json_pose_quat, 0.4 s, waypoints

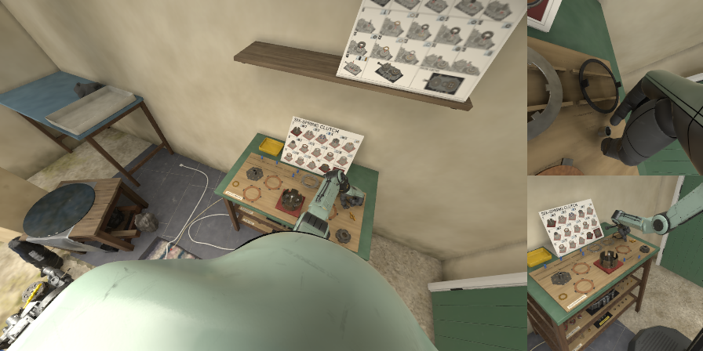R 653 -223 43, -27 -26 -93, 63 -78 3, 12, tips 19 34 148, 21 78 150, 8 53 90, -13 49 80. Base. Camera 54 20 926, 53 25 -81, 43 -90 0
{"arm": {"position": [0.653, -0.223, 0.043], "rotation": [0.077, 0.927, 0.325, -0.172], "gripper": 0.012, "thumb": [0.019, 0.034, 0.148], "index": [0.021, 0.078, 0.150], "middle": [0.008, 0.053, 0.090], "ring": [-0.013, 0.049, 0.080]}, "base": [0.000, 0.000, 0.000]}

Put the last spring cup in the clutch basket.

{"arm": {"position": [0.652, -0.223, 0.033], "rotation": [0.078, 0.926, 0.325, -0.173], "gripper": 0.013}}
